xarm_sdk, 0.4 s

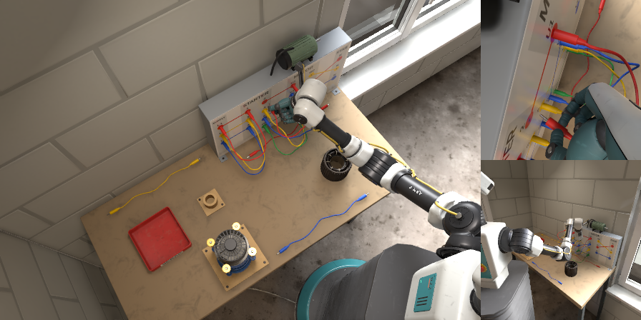R 607 -457 217, 80 32 -51, -35 -45 -82, 0, tips 22 35 106, 19 55 108, 6 45 62, -10 43 56, -22 42 51. Base. Camera 414 201 1418, 18 -35 -92, -94 -35 -5
arm.set_servo_cartesian([606.7, -457.4, 217.0, -122.1, -14.5, -59.5])
arm.set_gripper_position(0)
arm.move_thumb(22.0, 35.3, 105.7)
arm.move_index(18.6, 55.4, 108.1)
arm.move_middle(6.3, 45.2, 62.2)
arm.move_ring(-10.0, 43.4, 55.7)
arm.move_little(-22.0, 41.7, 50.7)
base.move(0.0, 0.0, 0.0)

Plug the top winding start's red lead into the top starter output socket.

arm.set_servo_cartesian([609.6, -453.1, 216.0, -119.8, -20.5, -55.3])
arm.move_thumb(22.2, 45.3, 101.5)
arm.move_index(20.6, 45.2, 101.8)
arm.move_middle(6.4, 45.2, 62.2)
arm.move_ring(-10.1, 43.6, 55.6)
arm.move_little(-21.4, 41.8, 51.4)
base.move(0.0, -0.1, 0.0)
